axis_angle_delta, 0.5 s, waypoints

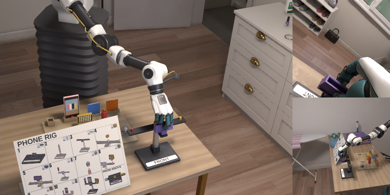R 575 -613 216, 0 -2 -100, 61 -79 2, 11, tips 15 32 124, 24 59 125, 8 58 125, -10 43 57, -22 41 51. Base. Camera 723 -2048 1373, -13 80 -58, 98 20 5

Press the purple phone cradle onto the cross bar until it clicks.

position: -0.3 0.1 -1.1; rotation: 0.56 0.83 0.02 0.4; gripper: 0.0; thumb: 0.2 2.9 -1.2; index: -0.2 -1.5 -0.6; middle: -0.2 -1.5 -0.7; ring: 0.0 0.1 -0.1; little: 0.0 0.0 0.0
base: 0.0 0.0 0.0
